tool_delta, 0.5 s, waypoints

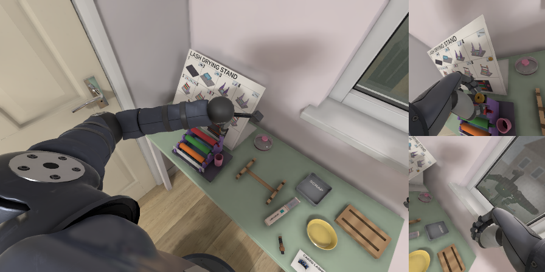R 453 415 129, 11 94 32, 29 -33 90, 0, tips 17 45 123, 24 54 125, 6 50 125, -10 42 60, -22 40 54. L 69 537 460, -1 100 1, -14 1 -99, 29, tips 15 -25 124, 24 -69 125, 6 -69 125, -10 -40 66, -22 -39 59. Base. Head 33 51. Camera 703, 0 78 62, 100 0 0

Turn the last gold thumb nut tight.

R500500500500500500501t500502499i499498499m501499499r500500500l500500499 L499500501500499497490t500492500i500508500m500509500r500500500l501500500 B500500500 E499500
